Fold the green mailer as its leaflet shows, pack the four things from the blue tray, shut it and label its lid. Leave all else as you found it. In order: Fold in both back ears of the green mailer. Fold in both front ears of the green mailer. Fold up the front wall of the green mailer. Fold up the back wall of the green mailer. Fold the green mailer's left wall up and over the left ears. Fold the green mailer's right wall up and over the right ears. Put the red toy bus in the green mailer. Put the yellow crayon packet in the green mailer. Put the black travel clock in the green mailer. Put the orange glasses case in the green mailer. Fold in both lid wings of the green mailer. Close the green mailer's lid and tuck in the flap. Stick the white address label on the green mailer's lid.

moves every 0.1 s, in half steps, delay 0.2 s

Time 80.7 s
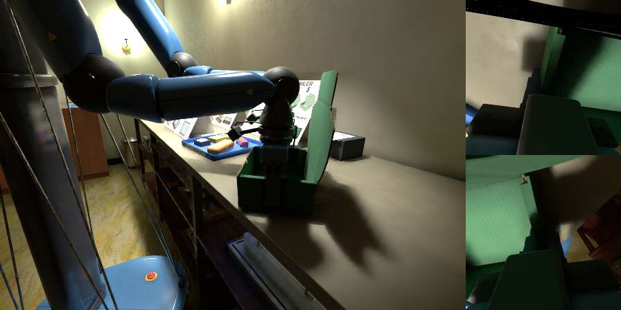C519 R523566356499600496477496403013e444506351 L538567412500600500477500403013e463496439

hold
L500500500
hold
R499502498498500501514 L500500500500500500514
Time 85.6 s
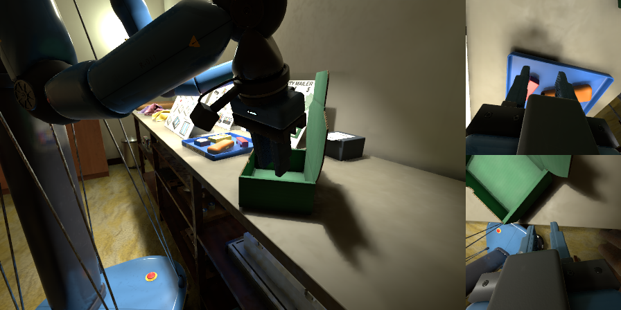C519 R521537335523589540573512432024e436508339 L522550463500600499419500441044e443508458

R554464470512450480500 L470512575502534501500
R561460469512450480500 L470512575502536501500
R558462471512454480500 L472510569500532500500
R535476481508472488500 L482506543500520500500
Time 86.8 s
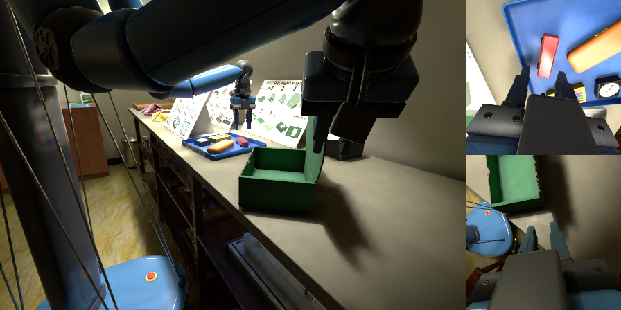C519 R537526326515579560597500477024e458496325 L513554485500600500404500473044e437509463

L498532499
L500528500
L500526500
L500526500
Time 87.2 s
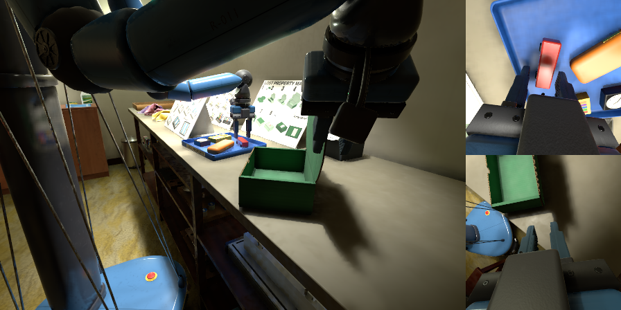C519 R537526326515579560597500477024e458496325 L513564485500600500404500473044e436509462

L500524500
L500514500
hold
hold
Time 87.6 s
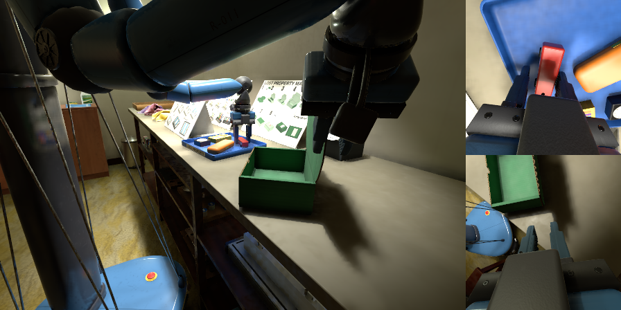C519 R537526326515579560597500477024e458496325 L513569485500600500404500473044e436509462

L498500499500500500460
L498500499500500500460
L500498500500500500460
hold
L500500500500500500465
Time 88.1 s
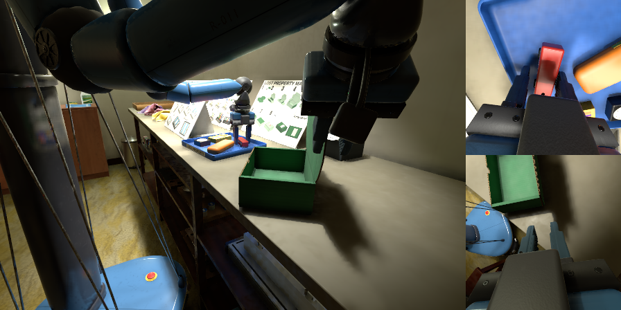C519 R537526326515579560597500477024e458496325 L513569485500600500404500473042e436509462

hold
L500494500
L500462500
L501428498
L501416482500494500500
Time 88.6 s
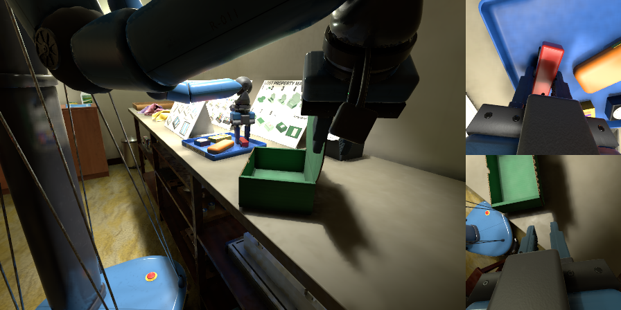C519 R537526326515579560597500477024e458496325 L513568485500600500404500473032e436509462

L504422457500488500500
L508446421499480502500
L512472391499472502500
L514484377500468500500
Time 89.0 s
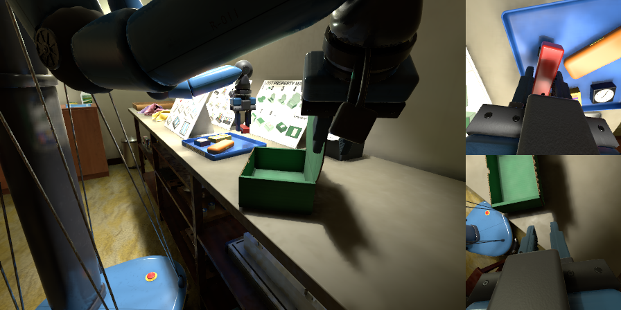C519 R537526326515579560597500477024e458496325 L513553481501600500405501468032e437509461

L513486375498466499500
L513490375498466499500
L513492375498466499500
L513496375498466499500
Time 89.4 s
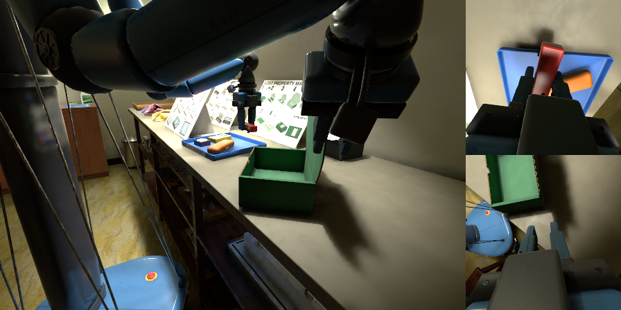C519 R537526326515579560597500477024e458496325 L516548455500600501415500447032e438509456

L513498375498468499500
L513500375498468501500
L515502373498466501500
L515502373498466499500
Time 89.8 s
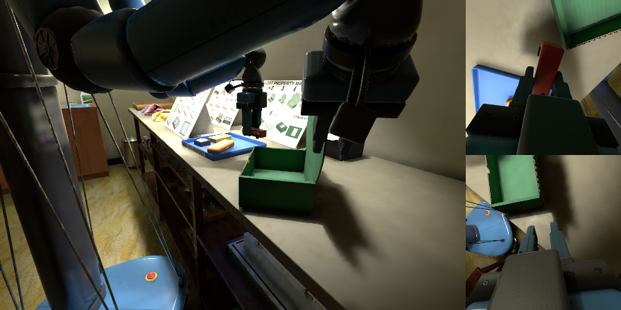C519 R537526326515579560597500477024e458496325 L518547428500600501431501428032e443507448

L513502375500466500500
L513500375500466500500
L513500373498468499500
L513502373499468498500
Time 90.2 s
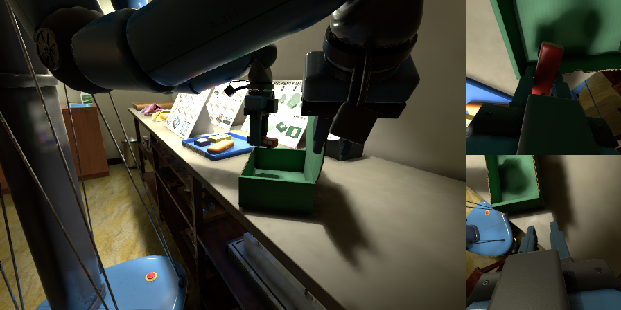C519 R537526326515579560597500477024e458496325 L521547400499600501451500413032e452502437

L512502383499468498500
L508500427498480499500
hold
hold
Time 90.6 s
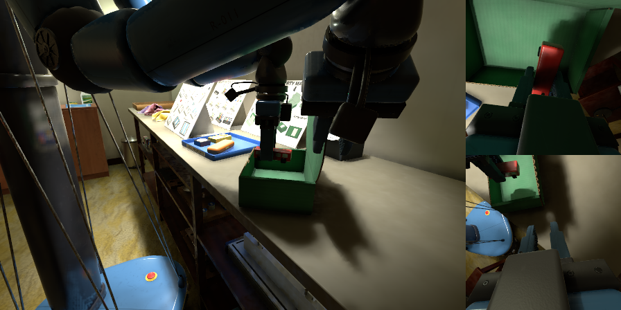C519 R537526326515579560597500477024e458496325 L523548373500600501474501403032e460492421

hold
hold
L501528498
L501556498
